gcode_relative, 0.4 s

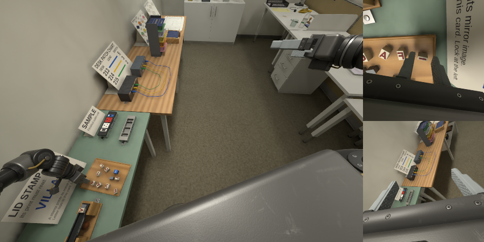R 420 -453 639, 91 18 -36, 4 -93 -37, 110. L 480 418 46, 0 0 -100, 71 71 0, 34. Camera 121 -23 844, 57 -19 -80, -32 -95 0

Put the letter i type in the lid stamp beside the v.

T1 G91 G1 X0.1 Y0.1 Z0.0
T2 G91 G1 X-0.7 Y0.1 Z-14.0 A-0.2 B-0.3 C0.8 S17.2
